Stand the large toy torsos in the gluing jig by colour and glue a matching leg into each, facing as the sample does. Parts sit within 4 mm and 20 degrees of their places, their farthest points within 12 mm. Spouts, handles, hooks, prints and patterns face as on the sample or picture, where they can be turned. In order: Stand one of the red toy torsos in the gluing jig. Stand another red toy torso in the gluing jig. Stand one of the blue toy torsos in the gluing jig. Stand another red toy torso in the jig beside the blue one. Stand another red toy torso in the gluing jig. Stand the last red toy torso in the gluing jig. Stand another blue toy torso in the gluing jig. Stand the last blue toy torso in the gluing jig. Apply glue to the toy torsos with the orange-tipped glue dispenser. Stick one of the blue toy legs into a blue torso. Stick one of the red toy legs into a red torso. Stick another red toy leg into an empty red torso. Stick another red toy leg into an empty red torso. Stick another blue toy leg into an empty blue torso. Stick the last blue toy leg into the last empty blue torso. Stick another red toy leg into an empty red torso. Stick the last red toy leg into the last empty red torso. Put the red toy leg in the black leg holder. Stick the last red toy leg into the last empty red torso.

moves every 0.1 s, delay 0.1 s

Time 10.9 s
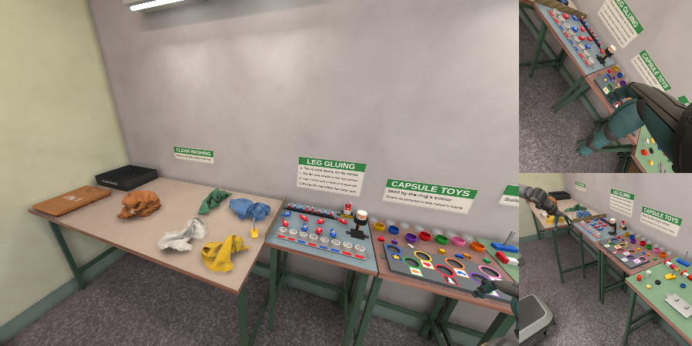C521 R630608321500600500516500599081t513490603i518589604m503590605e556555268 E509522

hold
E490510
E468535
E440565
E419587
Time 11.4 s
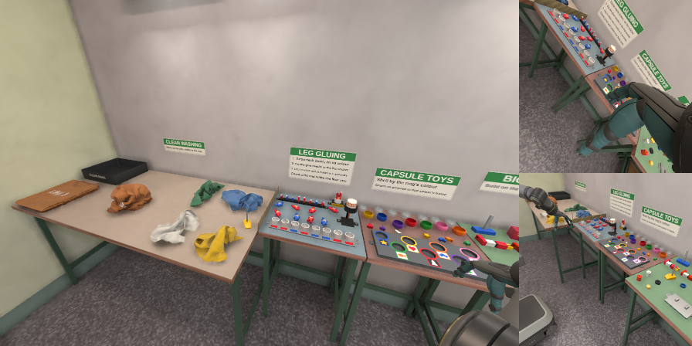C524 R626607327500600500512500599081t513490603i518589604m503590605e555554270 E505526

E417590
E435570
hold
hold
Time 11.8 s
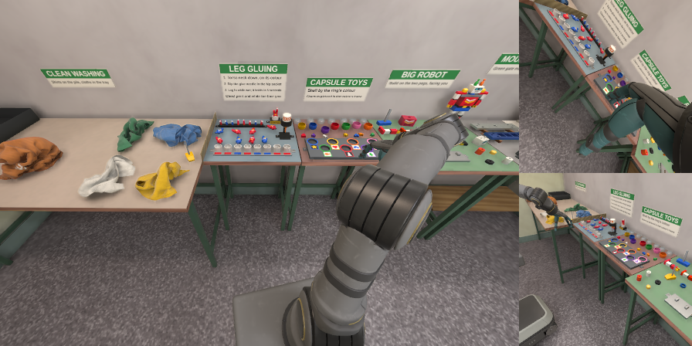C545 R590604363500600500480500598081t513490603i518589604m503590605e540552286 E487546

hold
hold
hold
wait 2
B502501499
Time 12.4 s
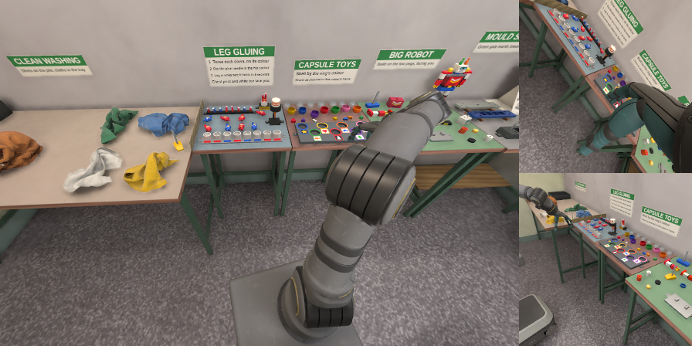C548 R581601370500600500474500597081t513490603i518589604m503590605e535549291 E485548

B508502498
B516504496
B525506494
B533509491
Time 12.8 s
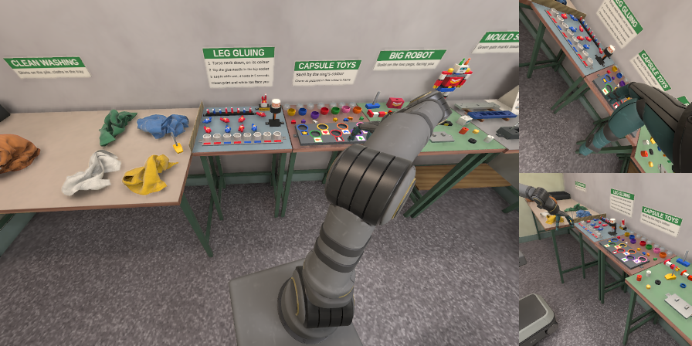C548 R581603372500600500475500597081t513490603i518589604m503590605e535551292 E485548

B540511489
R499500501 B547512488
B553513486
B559515485
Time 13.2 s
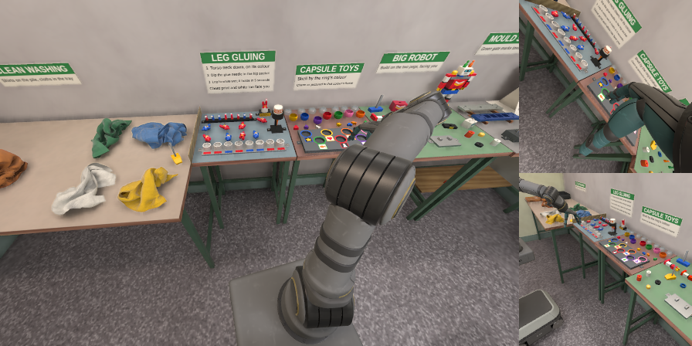C548 R580601375500600500474500597081t513490603i518589604m503590605e536549293 E485548

B563516484
B565517483
B567517482
B568517482
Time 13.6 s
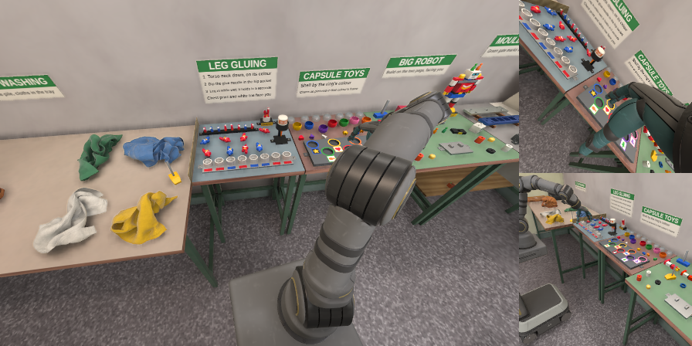C548 R579602372500600500474500597081t513490603i518589604m503590605e535550290 E485548

B568517482
B567517482
B564516483
B561515484
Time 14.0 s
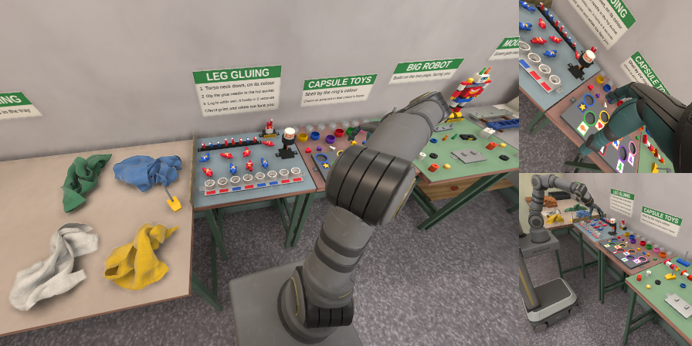C548 R577603373500600500476500597081t513490603i518589604m503590605e531551291 E485548

B556515485
B550513487
B544511489
B537510490
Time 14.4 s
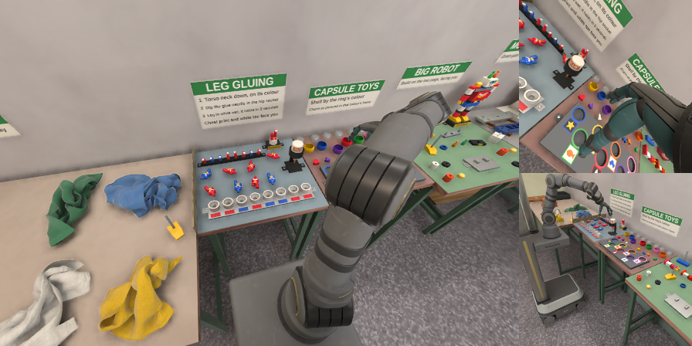C549 R579604370500600500475500597081t513490603i518589604m503590605e534551289 E485548

B529508492
B520505495
B512503497
hold
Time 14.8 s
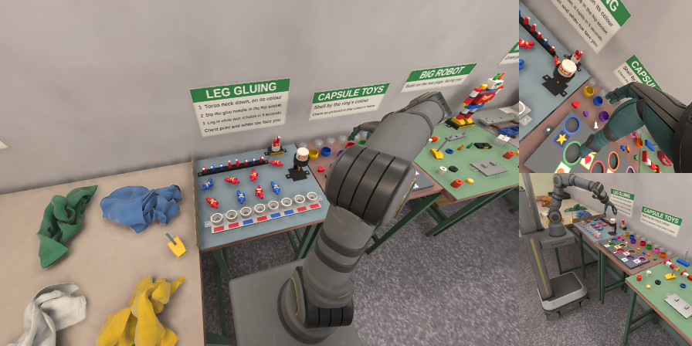C548 R582602372500600500473500596081t513490603i518589604m503590605e537550292 E485548

hold
hold
hold
hold
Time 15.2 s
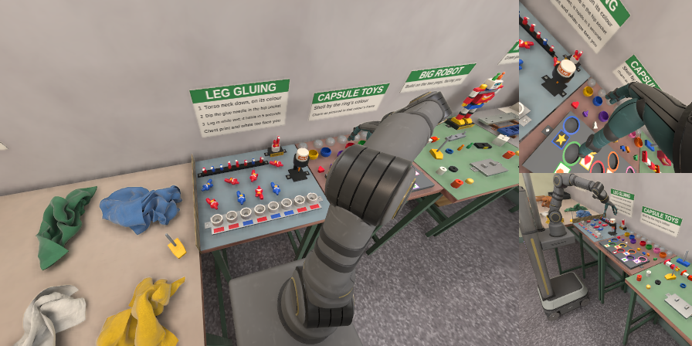C548 R581602372500600500473500596081t513490603i518589604m503590605e537550293 E485548

hold
Ri499500500m500492500
Ri497500500m500471494
Ri496500500m501453476
Ri496500500m502458464
Rm502476467
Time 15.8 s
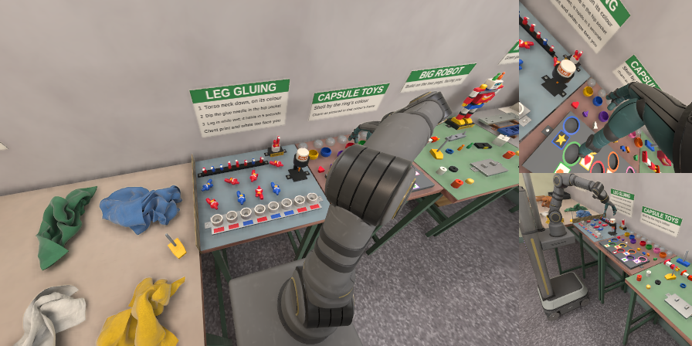C548 R582602372500600500473500596073t513490603i515589604m503560599e537550292 E485548

hold
Rm500498493
Rm500499495
R499500501501500500500t500503501i500496501m500500496
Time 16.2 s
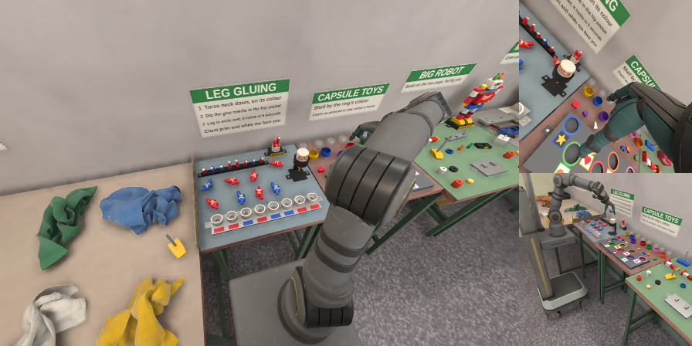C548 R582602372500600500473500596060t513489603i513588604m505537566e537550292 E485548

R498500501505502502500t500509501i500490501
R494500503509503503500t500511501i500488501
R489500505514505505500t500512500i500491499
R482500509518507505500t500511500i500492499
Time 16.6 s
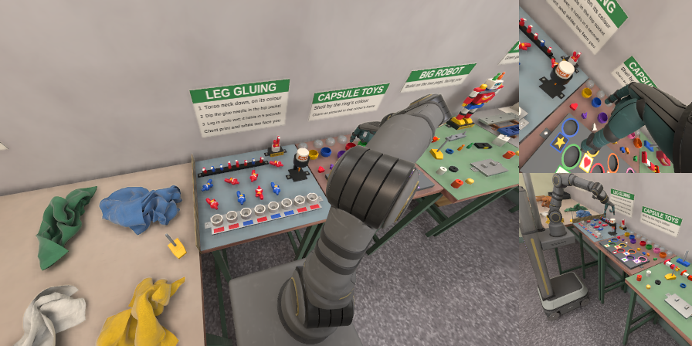C548 R581602373498600504475495597048t513497605i513578606m505537562e537549290 E485548

R474500513520508505500t500512500i500490500
R468500516521509504500t500504500i500496500
R463500519520511502500t500509500i500492500m500500499
R459501521518513499500t500501500i500498500m501500500
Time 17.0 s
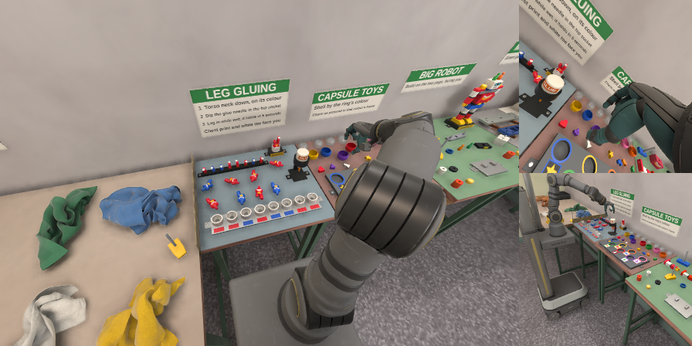C548 R574602377494597525483474595030t513509605i513567606m505537562e537547281 E485548

R456501523514514496500t500503500i500496500m500500501
R457501522510514494500t500503500m500500501
R463501519506513493500t500501500i500498500
R469501516503511492500t501512498i501487498m500500498
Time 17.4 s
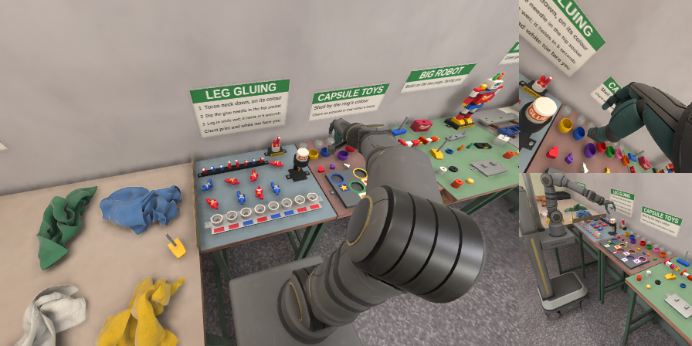C548 R560602385501590543496458590025t513513605i513564605m505537563e537546272 E485548

R472500515502510492500t500502500i500499500m500500499e489499505
R471499517501510491500e484499511
R467501520498512489500m500500501
R463504522495513488500
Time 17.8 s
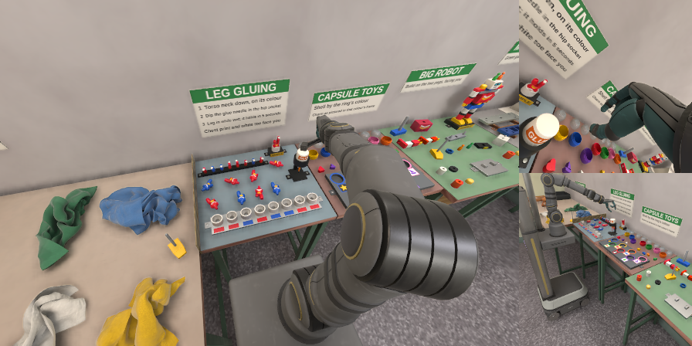C548 R551602390515588545503455589018t513518604i513560605m505537562e534546272 E485548

R457511524492513487500
R455518525490514487500
R454526526488514487500
R454535527486514487500
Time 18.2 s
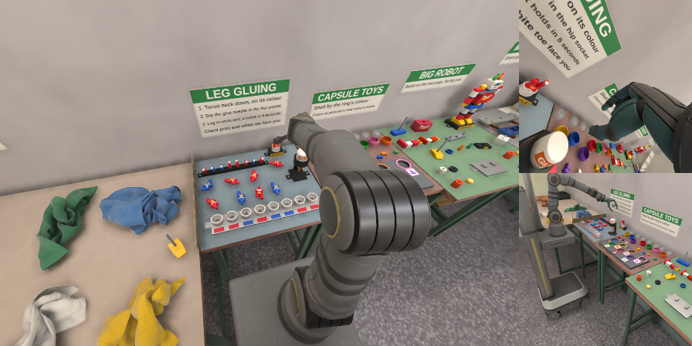C548 R539604397533587535510460591021t513516605i513562605m505537562e531547283 E485548

R455545527485513488500
R458554525485513490500
R463561523485513492500
R469562520485514494500
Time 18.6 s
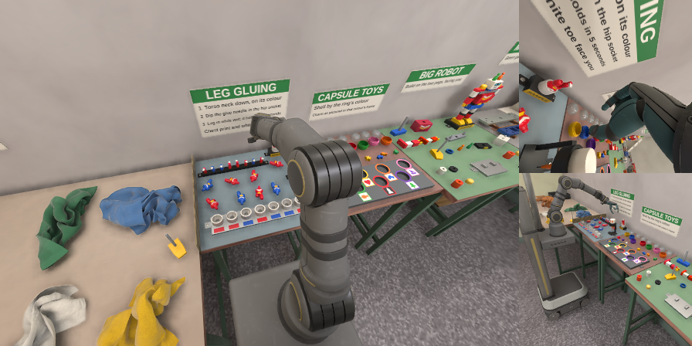C548 R525617405549586515520473594021t513516605i513562605m505537562e523555303 E485548

R476559516485515497500
R483552512487516500500
R491543508488517503500
R496532505490517505500
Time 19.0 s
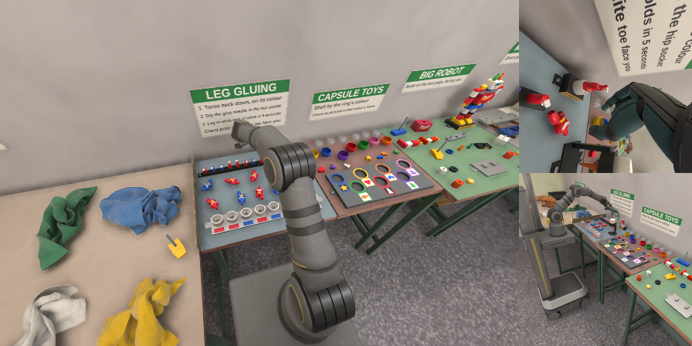C548 R516636410554584492534487593021t513516605i513562605m505537562e515572321 E485548

R500522503492515506500
R501514502495511505500
R501507501497506503500
hold
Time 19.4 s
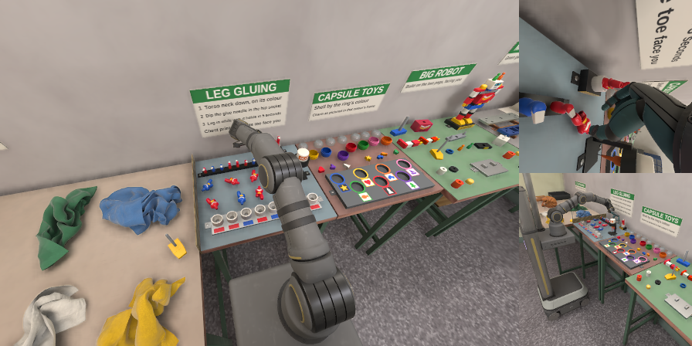C548 R515645410546585475550498586021t513516605i513562605m505537562e513585329 E485548

hold
hold
hold
R504508498500499501500
R508517496
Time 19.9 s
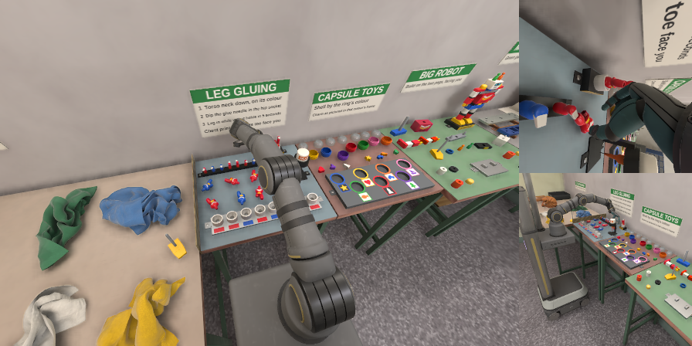C548 R515646411545585473552500585021t513516605i513562605m505537562e513587329 E485548

R510523494
R510524494
R508520495
R506515497
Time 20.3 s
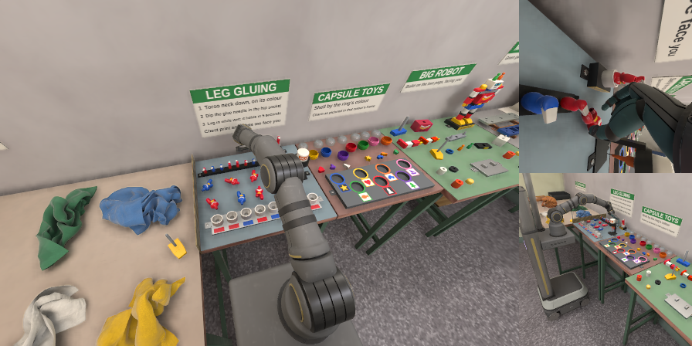C548 R517652409544585473551500586021t513516605i513562605m505537562e514586329 E485548

R504508498
hold
hold
hold
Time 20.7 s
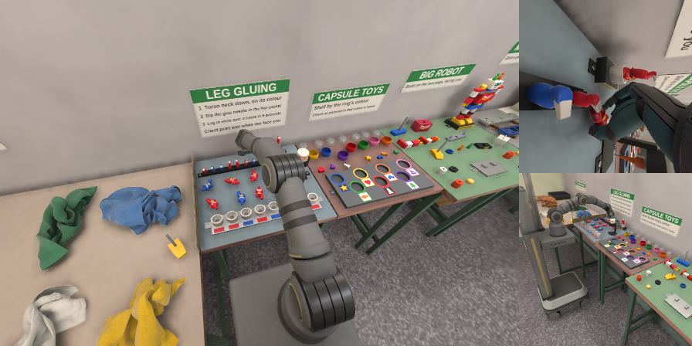C548 R519656408544585473551500586021t513516605i513562605m505537562e515586329 E485548

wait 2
Rt500506500i500495500
hold
Rt500506500i500495500
Rt500505500i500495500
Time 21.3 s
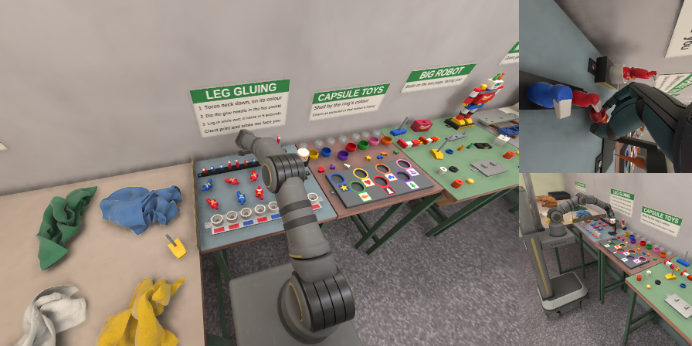C548 R519656408544585473551500586014t513521605i513558606m505537562e515586329 E485548

Rt500505500i500494500
Rt500500499i500498500
Rt500506498i500493498m500500499
Rt501512496i502488496m500500497
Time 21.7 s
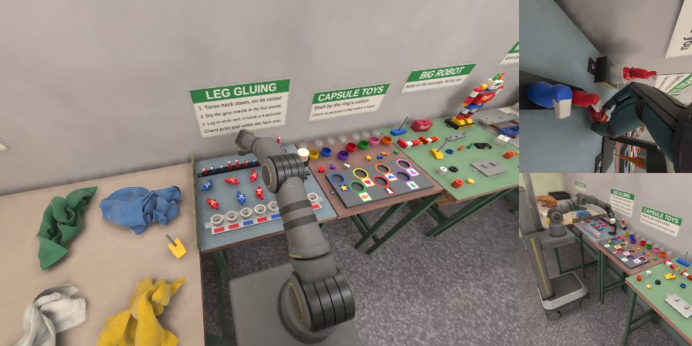C548 R519656408544585473551500586012t513522605i513556606m505537562e515586329 E485548

Rt501517495i502484494
Rm500500497
R501496500t501517495m500500497
R501490500
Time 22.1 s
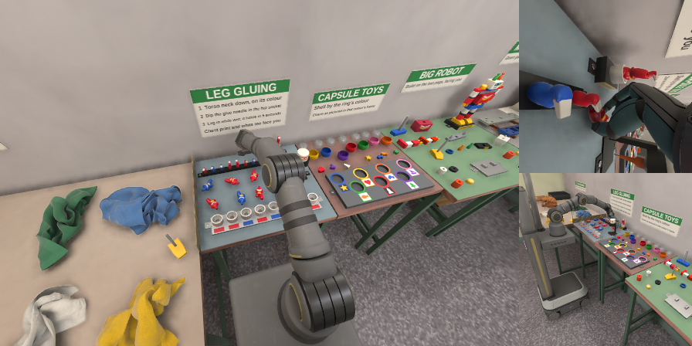C548 R519656408544585473551500586010t513523604i513553605m505537559e515586329 E485548

R501479500503501502500m500500497
R501467499506502505500
R500460497511504508500
R498458492515506511500m500500498
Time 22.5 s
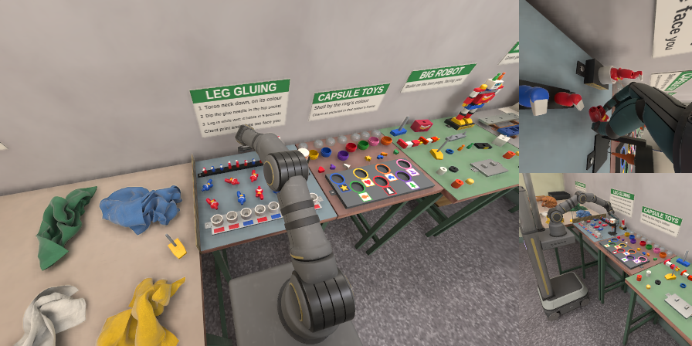C548 R519649408541588476552499585009t513524604i513554605m505537556e516582328 E485548

R492463485518508513500
R485473475519508515500
R478483465520509515500m500501498
R472492457520509515500
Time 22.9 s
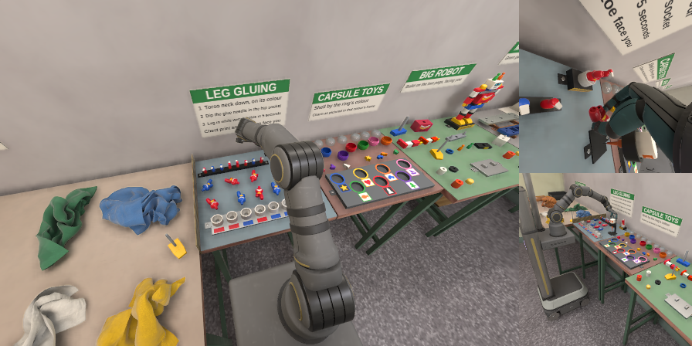C548 R515638404527596491560490580009t513524604i513554605m506537554e519569320 E485548

R469496452520509515500
R467499449519508515500
R466500448519508515500
R466501448519508516500
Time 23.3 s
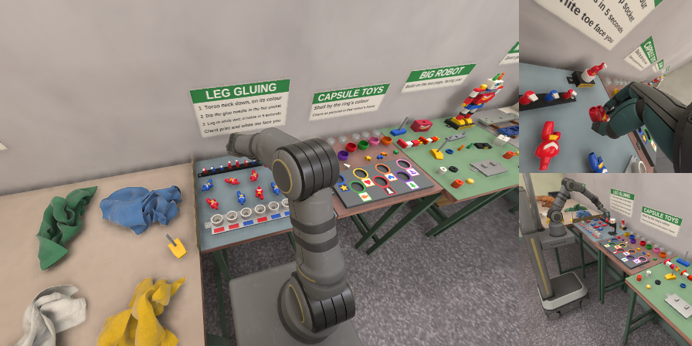C548 R505637389510599512569484571010t513524604i513554605m506538553e519557306 E485548

R466501448519509516500
R466501448520509516500
R466501449520509515500
R465501449520509515500
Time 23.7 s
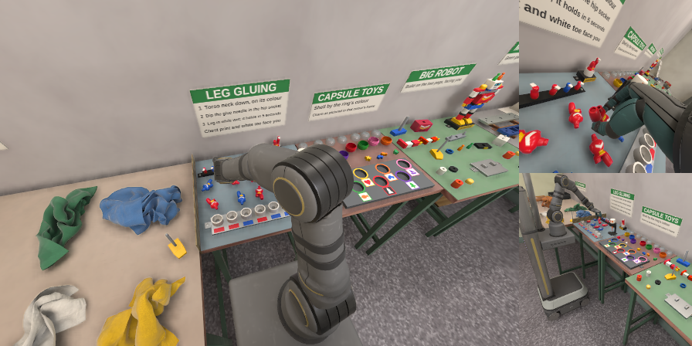C548 R493637373496594533578482560010t513524604i513554605m506538553e519551294 E485548

R465501450519509515500
R465502449519509515500
R465502449520509516500
R465502449520508516500
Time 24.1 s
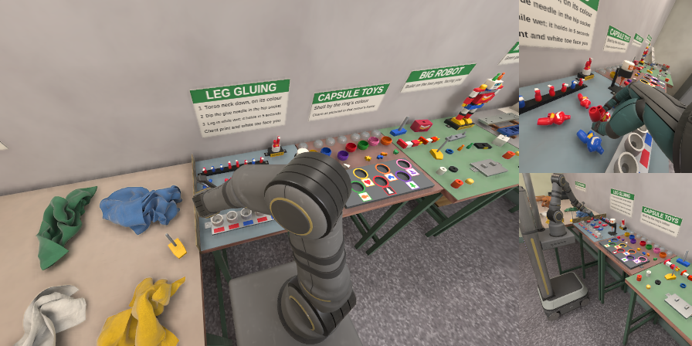C548 R481637357485583554586484548010t513524604i513554605m506538553e516550288 E485548

R466502451520508515500
R466502452520508515500
R470503457520509515500
R475505464520509516500
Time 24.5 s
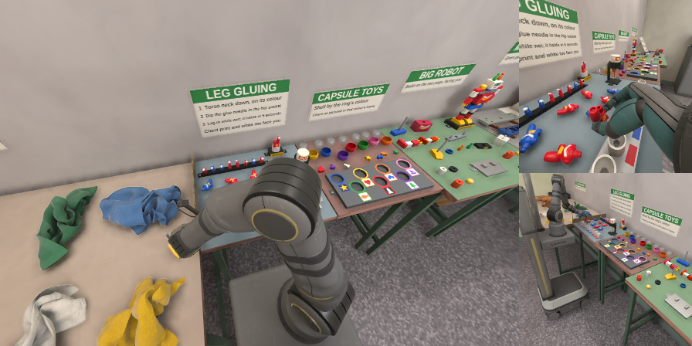C548 R470637341478565572592490537010t513524604i513554605m506538553e509552288 E485548

R483508475518508515500
R490511485516506512500
R495511493512504509500
hold
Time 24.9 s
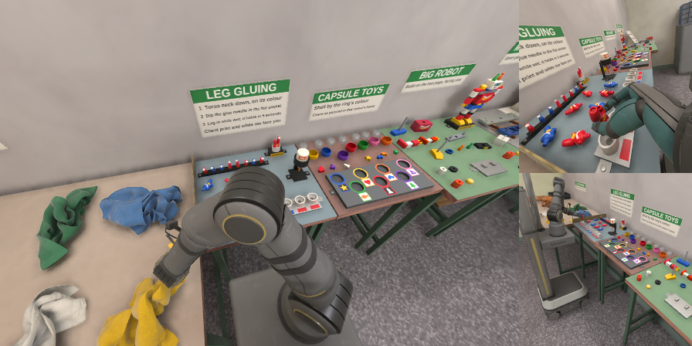C548 R458643334477546586596498527010t513524604i513554605m506538553e492561290 E485548

hold
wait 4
R501500501
R502500501
hold
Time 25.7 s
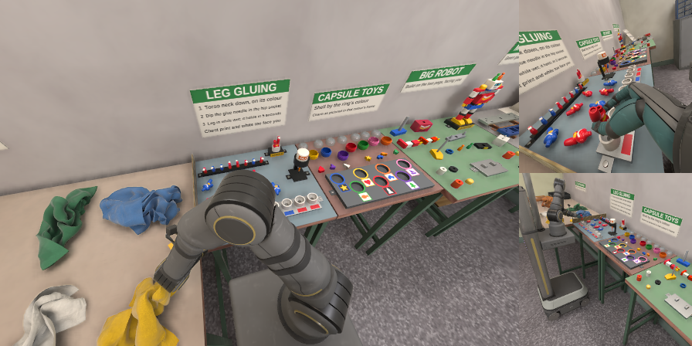C548 R458644334476542588597500526010t513524604i513554605m506538553e489564290 E485548

hold
hold
R501503502t501514496i502487496
R502508503501500499500t501511497i502490497
R502513503501500498500t501509498i502492498
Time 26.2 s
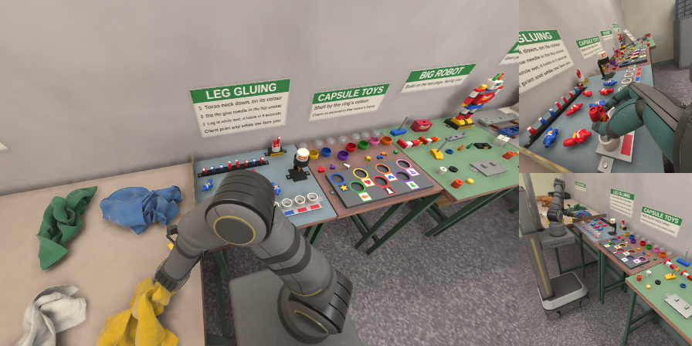C548 R458645334477542588597499526010t513524604i513554605m506538553e488564291 E485548

R502516502501500497500t501508498i501494498
R502516501502500495500t501506499i501494499
R502514501502500493500i500495499m500500501
R501511501501500495500t500505499
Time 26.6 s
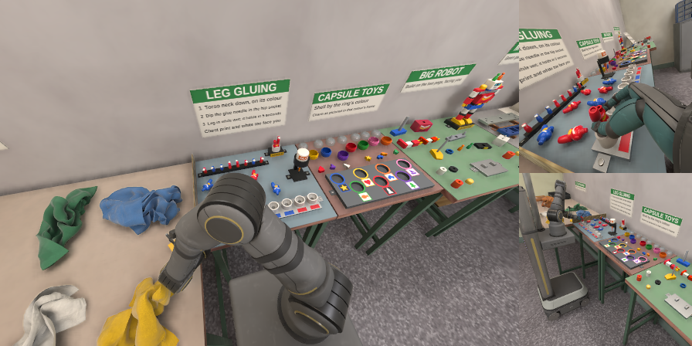C548 R459649335478541589596495526011t513523604i513555605m506538553e485567292 E485548

R501509501500500499500i500495499m500499502
Rt499505499m500499502
Ri501496499
Rt499504499m500500502
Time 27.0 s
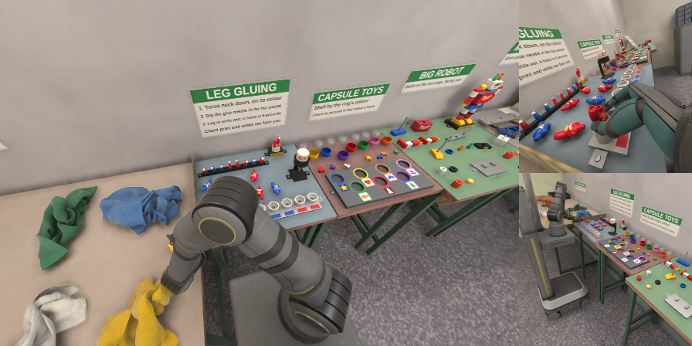C548 R459652335479541589596493526011t514523605i513555605m506537555e483570293 E485548

hold
Rt498505499
Rt498505499m500500501
Rt499502500i500499500
Rt500501500i500501500m500500499
Rt500499500m500500499
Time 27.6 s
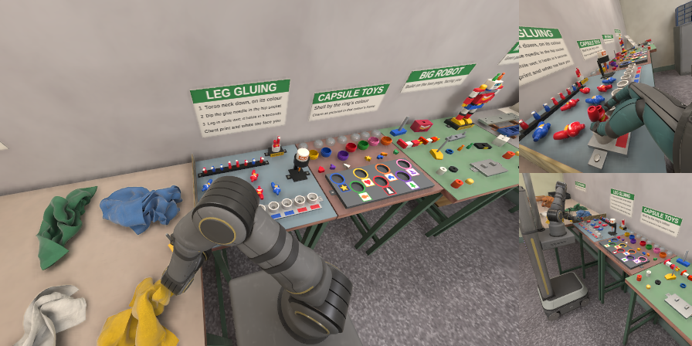C548 R459652335479541589596493526012t514522605i513555605m506537556e483570293 E485548

Rt500499500i500502500
Rt500498500i500503500
Rt500497500i500503500
Rt499494499i500506500m500500503
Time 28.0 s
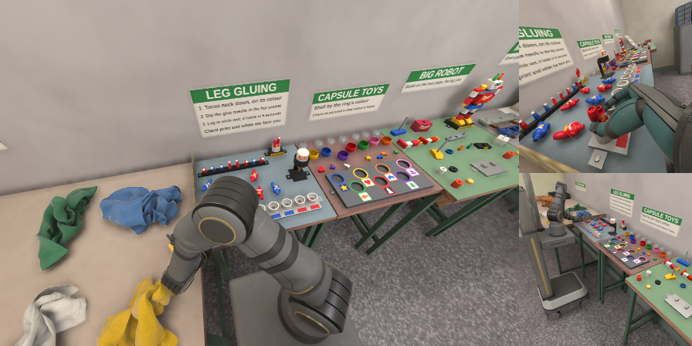C548 R459652335479541589596493526014t514520605i513557605m506537556e483570293 E485548

Rt499496499m500500505
Rt499498500m500500505
Rm500500504
R502498497
